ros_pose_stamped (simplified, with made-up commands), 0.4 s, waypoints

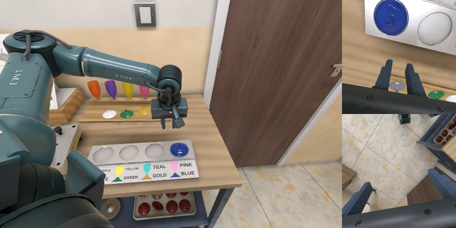R 378 -247 333, 0 0 -100, 0 100 0, 110. L 432 287 82, 20 16 -97, -64 77 0, 26. Base. Head 35 38. Camera 100 49 451, 65 45 -61, 57 -82 0
right_pose: {position: {x: 0.3777, y: -0.2469, z: 0.3331}, orientation: {x: 0.000, y: 1.000, z: 0.000, w: 0.000}}
right_gripper: {position: 0.1100}
left_pose: {position: {x: 0.4317, y: 0.2871, z: 0.0823}, orientation: {x: -0.335, y: 0.933, z: 0.044, w: 0.121}}
left_gripper: {position: 0.0264}
base: {forward: 0.0000, left: 0.0000, turn_left: 0.000}
head: {pan: 0.603, tilt: 0.662}

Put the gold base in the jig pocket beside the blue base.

right_pose: {position: {x: 0.3777, y: -0.2472, z: 0.3328}, orientation: {x: 0.000, y: 1.000, z: 0.000, w: 0.000}}
left_pose: {position: {x: 0.4855, y: 0.4412, z: 0.0896}, orientation: {x: -0.315, y: 0.940, z: 0.045, w: 0.121}}
